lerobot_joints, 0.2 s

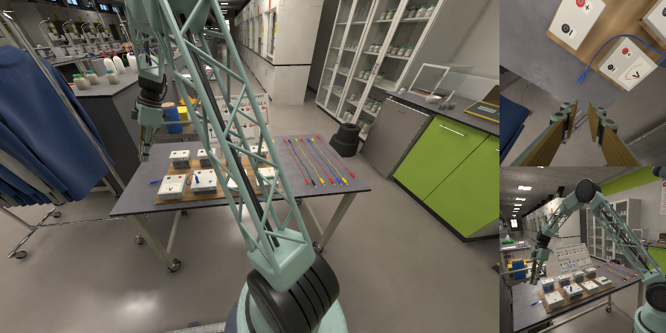R joints 16 33 96 31 56 73, 824 -77 188, 11 41 -90, -95 30 2, 26. Torso joints 25. Base. Camera 31 142 645, 46 -62 -63, -80 -60 0
{"j1.pos": 16.0, "j2.pos": 33.1, "j3.pos": 95.7, "j4.pos": 31.0, "j5.pos": 55.9, "j6.pos": 73.1, "grip.pos": 15, "t1.pos": 24.7, "forward.pos": 0.0, "left.pos": 0.0, "turn_left.pos": 0.0}

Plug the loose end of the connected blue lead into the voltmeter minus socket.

{"j1.pos": 17.7, "j2.pos": 33.0, "j3.pos": 104.7, "j4.pos": 46.0, "j5.pos": 44.0, "j6.pos": 70.6, "grip.pos": 15, "t1.pos": 24.7, "forward.pos": 0.1, "left.pos": 0.2, "turn_left.pos": 0.0}
